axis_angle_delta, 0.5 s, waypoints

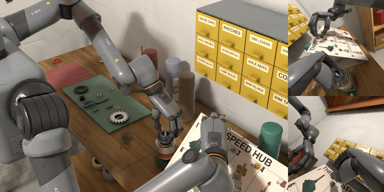R 473 -359 1130, 62 55 -56, 40 39 83, 12, tips 17 32 124, 25 61 124, 6 61 124, -14 61 121. L 447 -197 1033, -6 -1 -100, -26 97 1, 27, tips 17 -24 124, 25 -67 126, 6 -67 125, -14 -43 56. Base. Camera -139 -918 1780, 48 68 -54, 80 -60 -5

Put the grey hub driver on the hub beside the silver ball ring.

right position: -0.1 0.1 0.1; thumb: 0.0 0.0 0.0; index: 0.0 0.0 0.0; middle: 0.0 -0.1 0.0; ring: 0.0 0.0 0.0
left position: -0.2 0.1 -0.3; rotation: 0.02 0.00 -1.00 21.6; gripper: 1.2; thumb: 0.2 -1.8 -0.5; index: -0.1 1.2 -0.3; middle: 0.0 0.9 -0.3; ring: 0.0 0.0 0.0
base: 0.0 0.0 0.0
